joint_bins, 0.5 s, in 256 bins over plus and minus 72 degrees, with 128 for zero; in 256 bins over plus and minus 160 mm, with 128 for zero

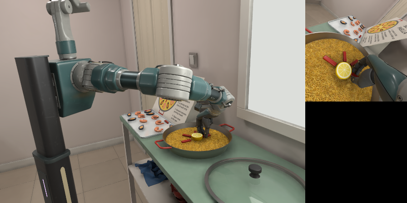R joints 68 92 -88 91 130 -57 -80, 404 -441 42, 0 1 -100, 51 86 0, 10, tips 14 33 125, 24 59 125, 6 58 126, -10 43 56, -22 42 51. Torso joints 704. Base. Camera -451 -848 475, 75 61 -27, 61 -79 -7

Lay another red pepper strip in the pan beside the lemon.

131 129 135 139 119 126 145 52 128 124 128 128 131 128 128 132 128 128 128 129 128 127 129 128 128 128 128
